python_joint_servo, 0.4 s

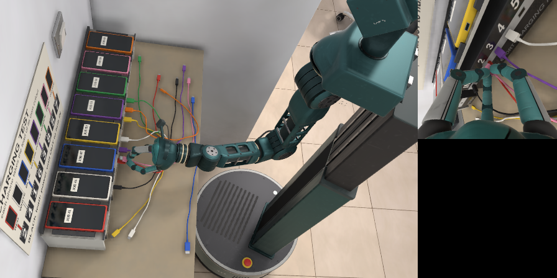R joints -44 -7 112 101 21 75, 479 269 82, 80 34 -50, -46 -20 -86, 4, tips 0 -4 147, 12 7 152, -11 6 151. Torso joints 663. Base. Camera 205 733 1228, 7 -49 -87, -89 -41 17
arm.servo_j([-0.770, -0.126, 1.952, 1.757, 0.367, 1.301])
arm.gripper.move(0.004)
arm.move_thumb(0.000, -0.004, 0.147)
arm.move_index(0.012, 0.007, 0.152)
arm.move_middle(-0.011, 0.006, 0.151)
torso.move(0.663)
base.move(0.000, 0.000, 0.000)

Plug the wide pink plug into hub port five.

arm.servo_j([-0.763, -0.112, 1.912, 1.697, 0.355, 1.367])
arm.gripper.move(0.000)
arm.move_thumb(0.000, -0.012, 0.152)
arm.move_index(0.011, 0.006, 0.152)
arm.move_middle(-0.010, 0.007, 0.152)
